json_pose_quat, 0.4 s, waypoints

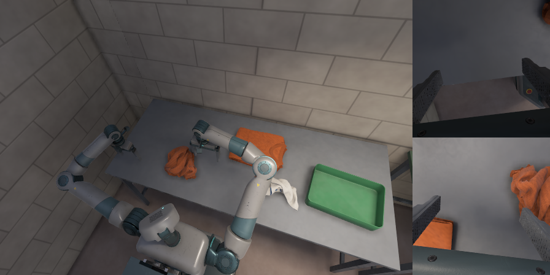R 522 21 256, 0 0 -100, 0 100 0, 128. L 421 513 181, 0 0 -100, 0 -100 0, 128. Base. Camera -41 -293 1342, 51 27 -81, 34 -94 -10
{"right": {"position": [0.522, 0.021, 0.256], "rotation": [0.001, 0.000, -1.000, 0.002], "gripper": 0.128}, "left": {"position": [0.421, 0.513, 0.181], "rotation": [0.001, 1.000, 0.000, -0.001], "gripper": 0.128}, "base": [0.000, 0.000, 0.000]}

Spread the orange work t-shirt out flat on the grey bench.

{"right": {"position": [0.522, 0.020, 0.256], "rotation": [0.001, 0.000, -1.000, 0.000]}, "left": {"position": [0.421, 0.512, 0.181], "rotation": [0.000, 1.000, 0.000, -0.001]}, "base": [0.000, 0.103, 0.001]}
